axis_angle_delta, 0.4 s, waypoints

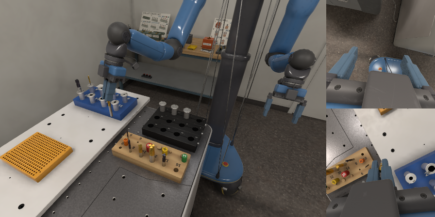R 661 -373 1096, 37 -11 -92, -31 -95 -1, 9. L 377 240 1013, 37 0 -93, 0 -100 0, 94. Base. Camera 1068 40 1449, -73 -33 -60, -42 91 1

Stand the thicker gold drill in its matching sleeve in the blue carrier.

right position: -9.5 -11.3 0.2; rotation: -0.03 0.03 -1.00 15.2; gripper: 0.0
left position: 0.0 0.0 0.0
base: 0.0 0.0 0.0
